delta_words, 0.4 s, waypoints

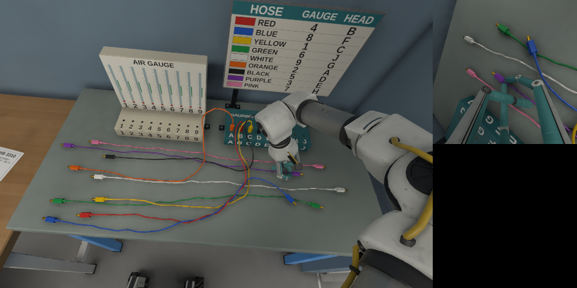R 304 679 323, 46 89 -6, -88 46 12, 33, tips 0 53 154, 7 2 200, -8 2 200. Base. Camera 692, 5 84 54, 100 -6 0

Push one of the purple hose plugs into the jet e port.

R up 13 away 2 cw 1 tipleft 2 close 2t500500500i486499496m513499496 B500500500
